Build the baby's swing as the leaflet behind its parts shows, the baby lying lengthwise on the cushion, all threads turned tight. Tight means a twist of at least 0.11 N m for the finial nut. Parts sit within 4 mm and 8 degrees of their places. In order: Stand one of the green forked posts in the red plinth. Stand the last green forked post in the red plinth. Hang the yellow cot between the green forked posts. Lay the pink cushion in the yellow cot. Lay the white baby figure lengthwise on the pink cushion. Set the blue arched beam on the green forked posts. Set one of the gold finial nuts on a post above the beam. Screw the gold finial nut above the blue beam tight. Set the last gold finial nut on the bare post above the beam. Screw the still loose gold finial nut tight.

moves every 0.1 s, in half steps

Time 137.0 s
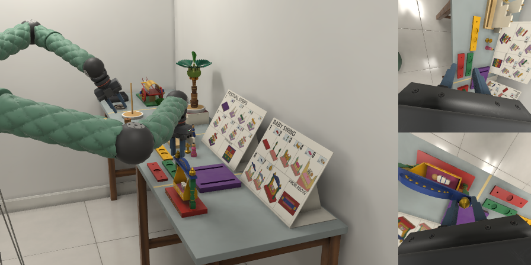C520 R479677679500600500416500554031e451616556 L413651752545588515587453515038e296575825

hold
R497498497502500499469
hold
hold
hold
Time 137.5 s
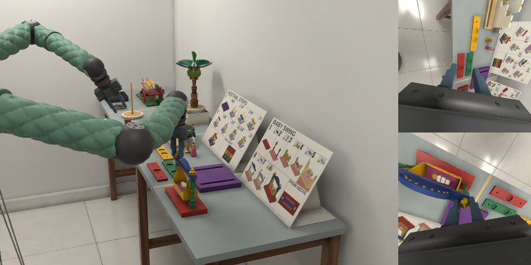C520 R478677679500600501416500554023e451616555 L413651752545588515587453515038e296575825

R499498498500502500500
R499498498500516500500
R499498498500536500500
R499498498500566500500
R499498498500594500500
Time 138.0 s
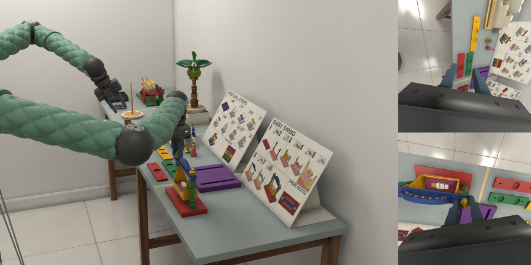C520 R478677679500600500441500580023e451617555 L413651752545588515587453515038e296575825

R499498496500604500500
R499498496500610500500
R499500496500610500500
R499500496500612500500
R499500496500610500500
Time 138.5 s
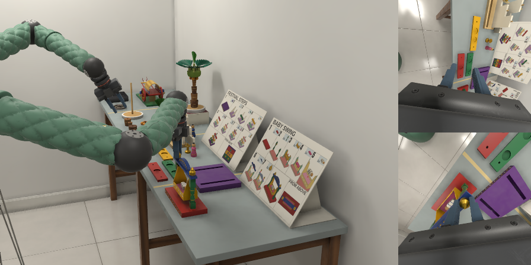C520 R478677679500600500536499593023e450622555 L413651752545588515587453515038e296575825

R499500496500610500500
R499500496501612502500
R499500496501610502500
R499500496500610500500
R497500497500610500500
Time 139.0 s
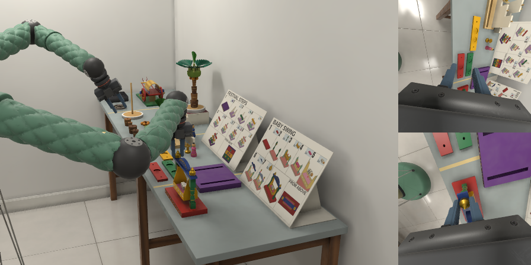C520 R478677679500600501596500529023e448627556 L413651752545588515587453515038e296575825

R499500498500612500500
R499500498501612502500
R499500498501612502500
R497500497500612500500
R497500497500610500500
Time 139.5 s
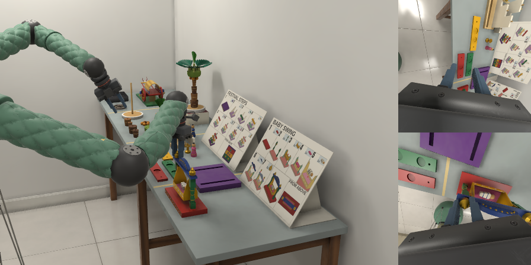C520 R478677679500600501568500426023e447633557 L413651752545588515587453515038e296575825

R497500499500612500500
R497500499501610502500
R499500498501612502500
R499500496501610502500
R497500497500612500500
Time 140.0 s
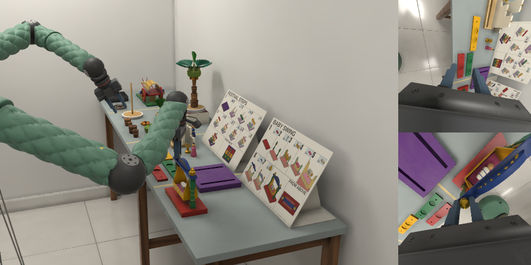C520 R479677679500600501473501404023e445640558 L413651752545588515587453515038e296575825

R497500499500610500500e492526520
R497500499498610501500
R499500498501610502500
R497500499500608500500
R497500499500586500500
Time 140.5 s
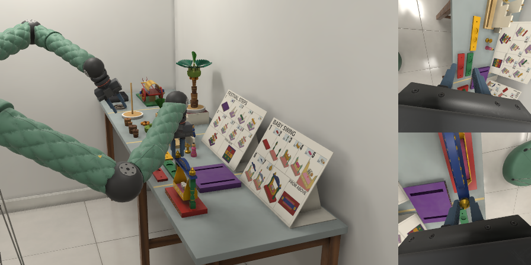C520 R478677679500600500405501470023e442647560 L413651752545588515587453515038e296575825

R497500499500556500510
R497500499501530502508
R499500498501512502500
hold
R499496496
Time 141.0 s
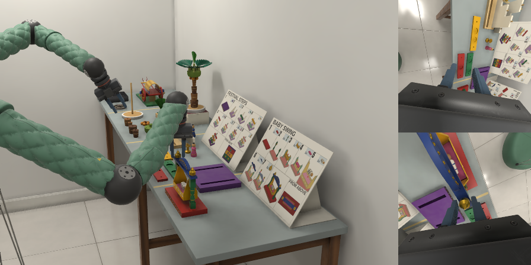C520 R478678679500600500401500489031e441650562 L414651752545588515587453515038e296575825

hold
hold
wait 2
R499498498499484498500
R499498498499462498500
R499496498500430500500
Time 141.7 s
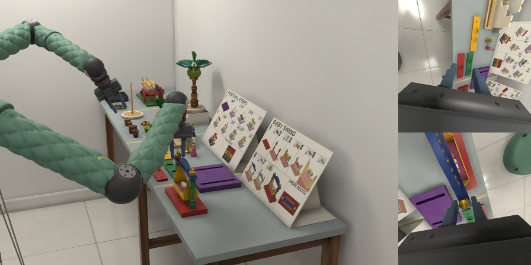C520 R478678679500600500403500476031e441649561 L413651752545588515587453515038e296575825

R499494496500404500500
R497496497500392500500
R499496496502392499500
R499496496500388500500
R499496498500386500500
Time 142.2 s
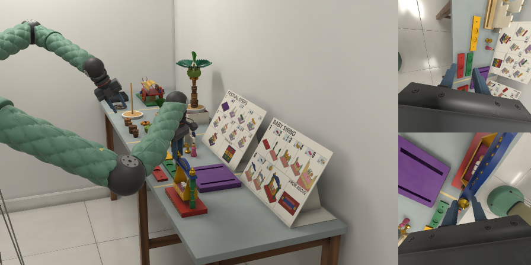C520 R478678679500600500463500407031e444640558 L413651752545588515587453515038e296575825

R497496499500390500500
R499496498500390500500
R499496496500390500500
R499496496500388500500
R499496498502388499500
